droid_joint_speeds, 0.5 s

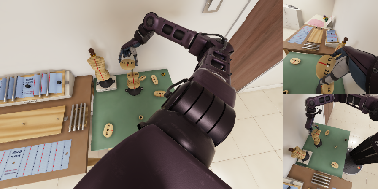R joints 9 74 -5 98 108 -67 -15, 418 -324 314, -20 37 -91, 88 47 0, 50, tips 12 -4 105, 13 81 105, 5 38 52, -8 35 47, -18 35 43. Torso joints 767. Base. Head -49 61. Camera 92 -54 730, 32 -37 -87, -76 -65 0

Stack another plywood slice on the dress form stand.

[0.81, -0.02, -0.87, -0.57, 0.27, -0.28, -0.64, 0.57, 0.000, 0.000, 0.000, 0.000, 0.000, 0.000, 0.000, 0.000, 0.000, 0.000, 0.000, 0.000, 0.000, 0.000, 0.000, -0.001, 0.000, 0.000, 0.000, 0.00, 0.00]
